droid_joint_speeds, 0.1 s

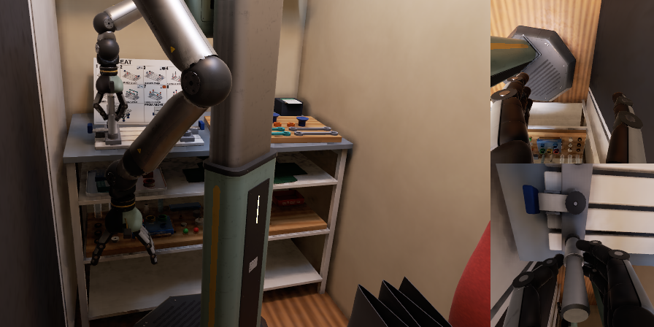R joints 82 18 -115 90 -63 -7 -76, 493 -87 917, 0 -1 -100, -54 -84 0, 26, tips 0 -20 144, 23 15 145, 0 23 147, -23 16 145. L joints -49 1 0 97 0 -48 -131, 75 252 671, 0 2 -100, 66 75 1, 126, tips 0 76 145, 23 -74 147, 0 -74 147, -23 -74 147. Torso joints 903. Base. Camera -645 889 1301, 47 -81 -35, -85 -52 6

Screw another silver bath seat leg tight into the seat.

[-0.25, 0.08, 0.40, -0.12, -0.29, -0.16, 1.95, 0.91, 0.000, 0.000, 0.000, 0.000, 0.000, 0.000, 0.000, 0.000, 0.000, 0.000, 0.000, 0.000, 0.00, 0.00, 0.00, 0.00, 0.00, 0.00, 0.00, 0.00, 0.000, 0.000, 0.000, 0.000, 0.000, 0.000, 0.000, 0.000, 0.000, 0.000, 0.000, 0.000, 0.000, 0.000, 0.000, 0.00]
